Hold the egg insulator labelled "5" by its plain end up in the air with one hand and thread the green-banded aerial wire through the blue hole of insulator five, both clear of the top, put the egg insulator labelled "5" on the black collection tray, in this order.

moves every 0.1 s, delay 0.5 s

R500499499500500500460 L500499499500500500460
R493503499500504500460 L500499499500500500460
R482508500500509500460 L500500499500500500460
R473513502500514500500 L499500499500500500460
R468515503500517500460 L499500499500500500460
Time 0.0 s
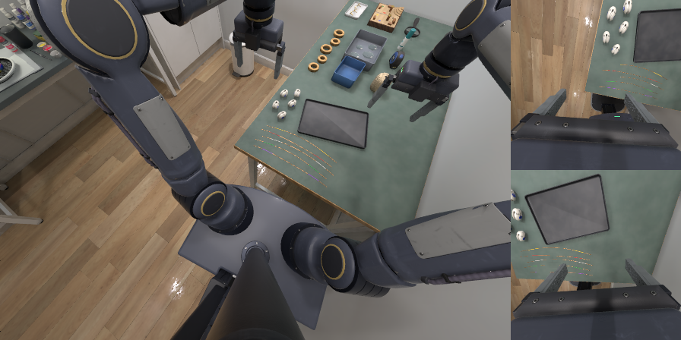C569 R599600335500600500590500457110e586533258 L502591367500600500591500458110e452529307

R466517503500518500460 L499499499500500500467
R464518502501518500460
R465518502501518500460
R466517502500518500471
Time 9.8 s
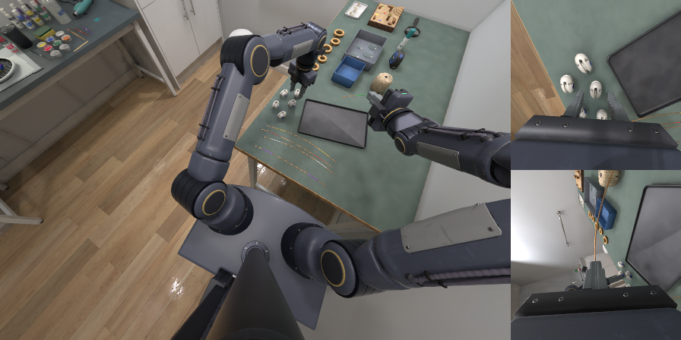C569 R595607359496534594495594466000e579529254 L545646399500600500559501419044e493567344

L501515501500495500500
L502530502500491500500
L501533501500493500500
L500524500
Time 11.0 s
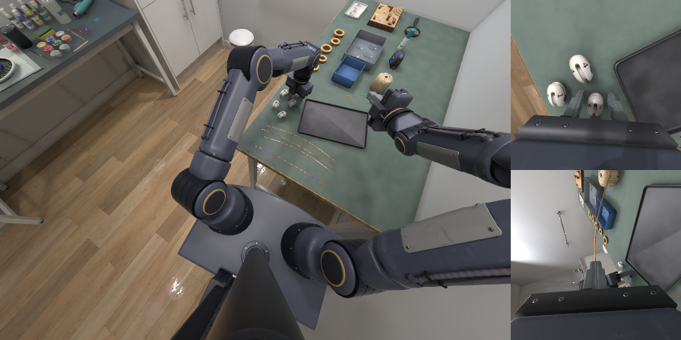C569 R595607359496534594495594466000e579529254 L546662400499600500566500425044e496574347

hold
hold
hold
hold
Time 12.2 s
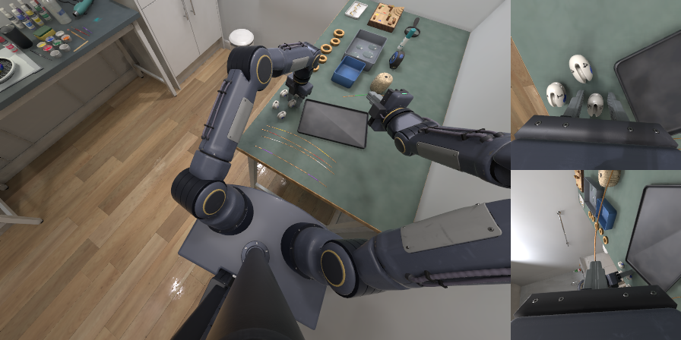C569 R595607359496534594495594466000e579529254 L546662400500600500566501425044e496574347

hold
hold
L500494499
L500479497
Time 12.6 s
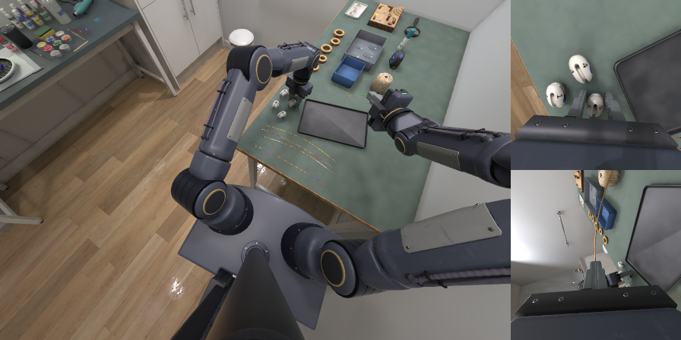C569 R595607359496534594495594466000e579529254 L546661400500600500566500425029e496574347

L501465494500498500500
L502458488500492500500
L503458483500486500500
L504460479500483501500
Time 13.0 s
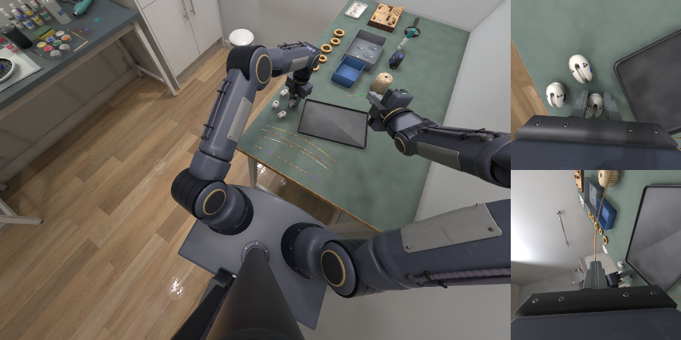C569 R595608359496534594495594466000e579529254 L546661400500600500566500425028e495574347

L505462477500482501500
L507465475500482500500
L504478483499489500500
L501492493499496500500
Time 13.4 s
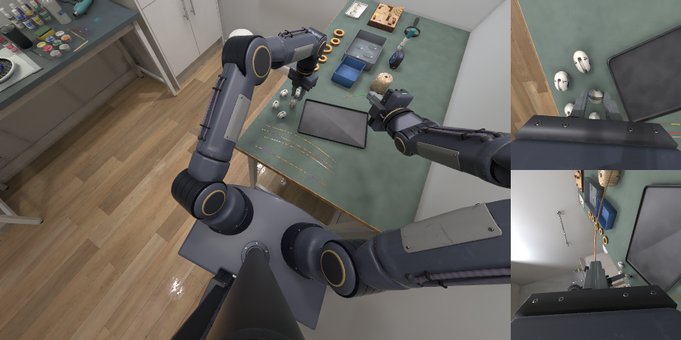C569 R595607359496534594495594466000e579529254 L547645396501600501574500432030e494564342

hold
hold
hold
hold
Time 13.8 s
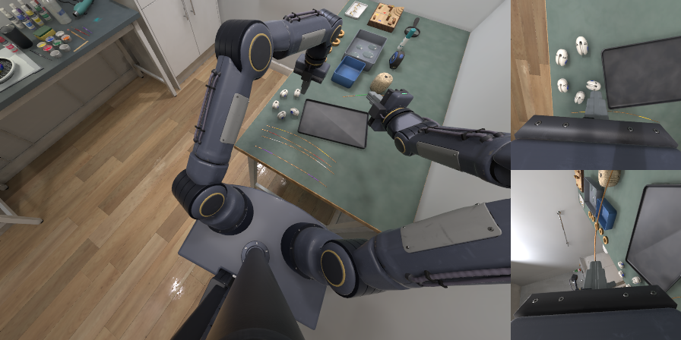C569 R595607359496534594495594466000e579529254 L550631387500600500587500451000e493555335

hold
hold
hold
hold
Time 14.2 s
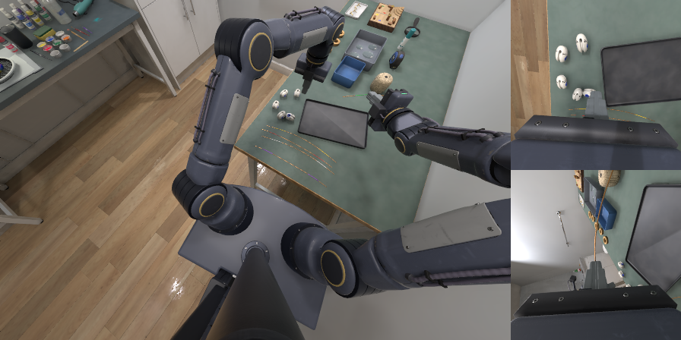C569 R595608359496534594495594466000e579529254 L550631387500600500588500452000e493555335

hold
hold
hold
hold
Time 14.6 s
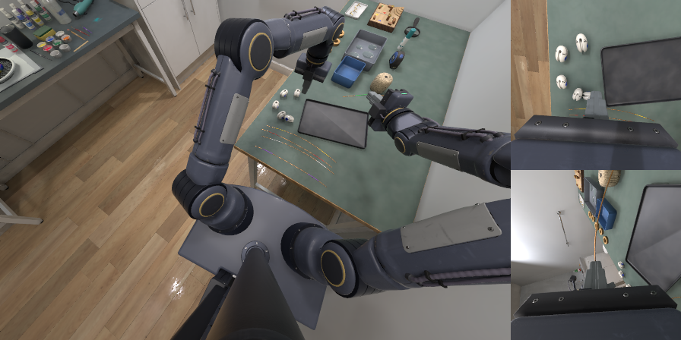C569 R595607359496534594495594466000e579529254 L550631387500600500587500452000e493555335

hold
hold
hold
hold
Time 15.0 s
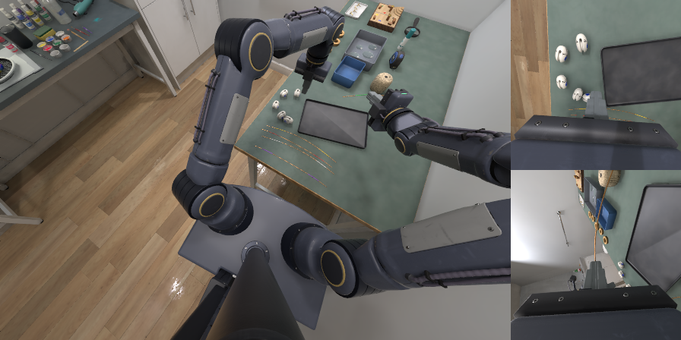C569 R595607359496534594495594466000e579529254 L550631387500600500587500452000e494555335

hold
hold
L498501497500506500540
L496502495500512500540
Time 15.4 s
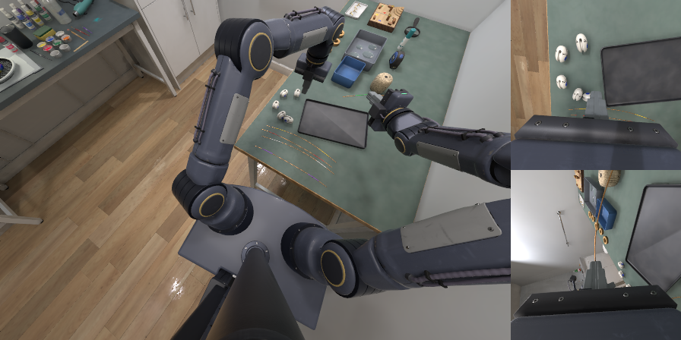C569 R595607359496534594495594466000e579529254 L550631387500600500587500452000e494555335

L495504493500516500540
L495504492500518500540
L495505493500519500526
L495505493500520500500
L495505492500520500500
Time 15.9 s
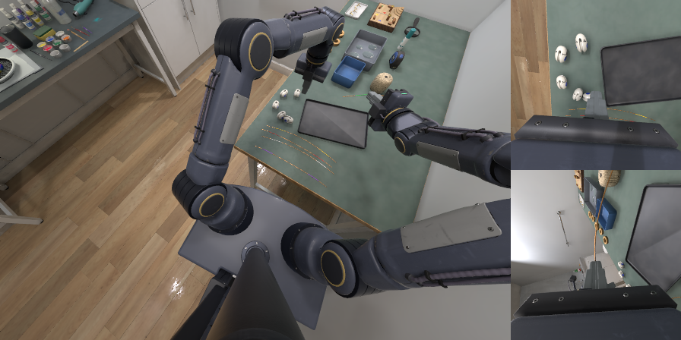C569 R595608359496534594495594466000e579529254 L549632386500600500584500446000e493554335

L495505492500519499500
L495505492500519499500
L495506493500520500500
L496505493500520500500
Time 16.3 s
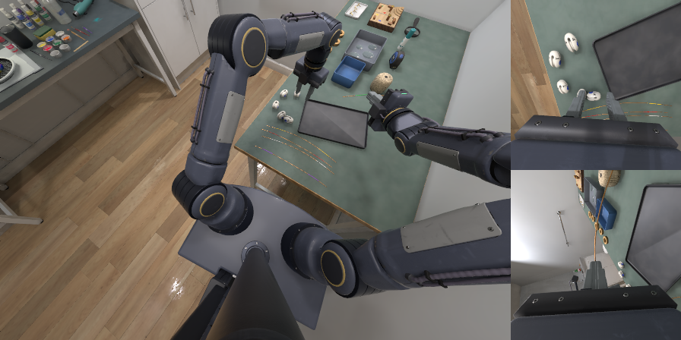C569 R595607359496534594495594466000e579529254 L547634384499600500567500426044e490553335

L495505492500519500500
L495505492500519500500
L495506493500519500500
L496507493500519500500
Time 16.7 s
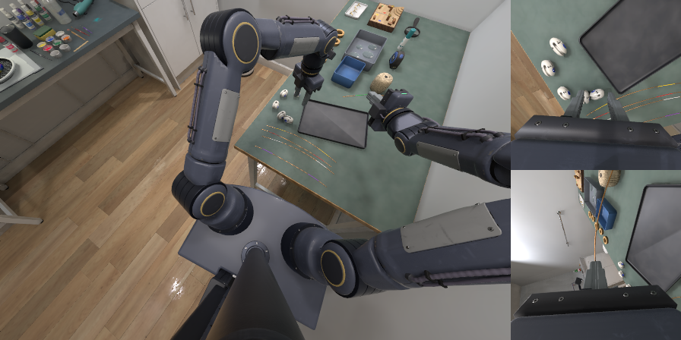C569 R595607359496534594495594466000e579529254 L545637381500600500543500410044e486552336

L496507493500520500500
L496506494500519500500
L495506494500519500500
L496507494500520500500
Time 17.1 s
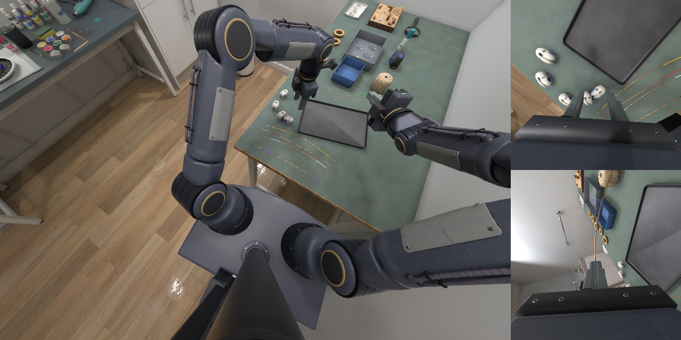C569 R595607359496534594495594466000e579529254 L544639378500600500516500401044e484551336

L496507494500520500500
L496508495500520500500
L497508495500519500500
L498507496500516500500
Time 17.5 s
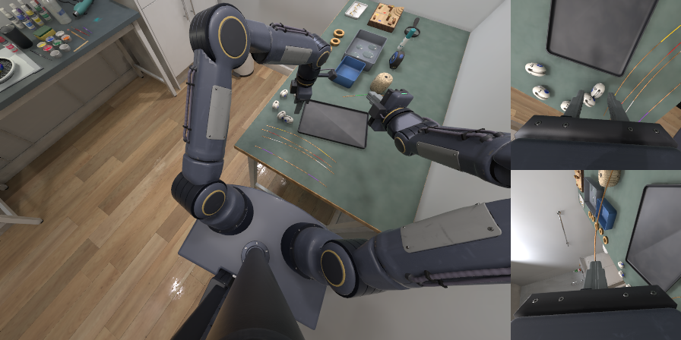C569 R595607359496534594495594466000e579529254 L542642375500600500487500401044e481552337

L499505498500512500500
L499503499500507500500
hold
hold
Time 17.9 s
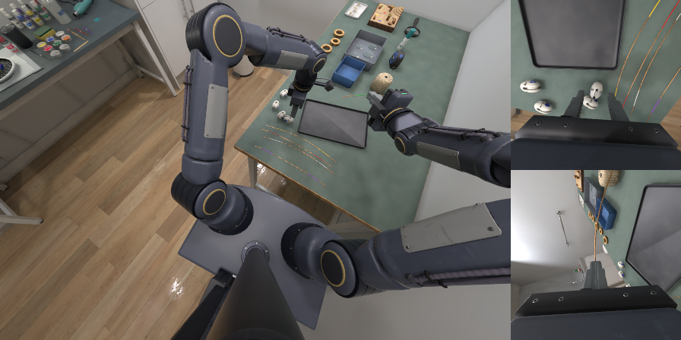C569 R595607359496534594495594466000e579529254 L541646373500600500459500409044e479553339

hold
L500512498500499500500
L500524498
L500528498500499500500
